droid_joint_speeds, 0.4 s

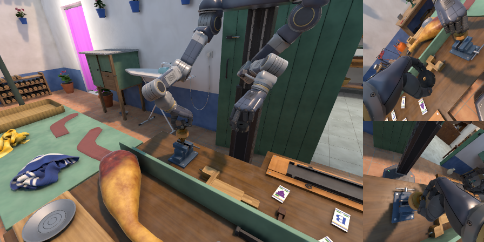R joints 8 50 -38 41 55 -111 -132, 477 -118 167, 0 0 -100, -88 47 0, 4, tips 18 33 105, 19 61 108, 6 43 71, -10 40 63, -21 39 57. L joints -89 38 104 117 -10 -78 -49, 415 119 233, 0 0 -100, -94 34 0, 52, tips 15 -12 124, 24 -79 125, 6 -79 125, -10 -43 56, -22 -42 51. Torso joints 770. Base. Camera 996 284 555, -70 -55 -46, -60 80 -4

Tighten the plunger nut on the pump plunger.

[0.35, -0.55, 0.41, 0.80, -0.09, 0.42, 1.37, 1.00, -0.001, 0.009, -0.004, -0.001, -0.006, -0.001, 0.000, 0.000, -0.012, 0.000, 0.000, -0.012, 0.000, 0.000, -0.006, 0.00, 0.00, 0.00, 0.00, 0.01, 0.00, 0.00, 0.62, 0.000, 0.000, 0.000, 0.000, 0.000, 0.000, 0.000, 0.000, 0.000, 0.000, 0.000, 0.000, 0.000, 0.000, 0.000, 0.000, 0.000, 0.000, 0.000]
